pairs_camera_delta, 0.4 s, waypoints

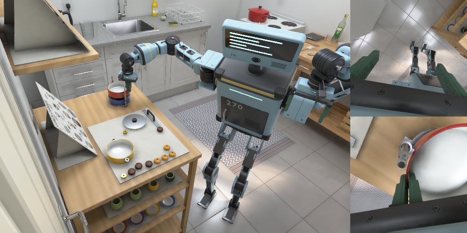R -301 -174 1615, -6 79 61, -99 -13 6, 4. L 481 -12 930, -6 79 61, -85 -37 39, 110. Base. Camera 970, 6 -79 -62

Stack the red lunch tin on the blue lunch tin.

R: position x=-1 y=+14 z=+11 rotation rx=+0.0 ry=-0.2 rz=+0.3 grip=-4 | L: position x=+0 y=+0 z=+0 | base forward=+0 left=+0 turn_left=+0.0
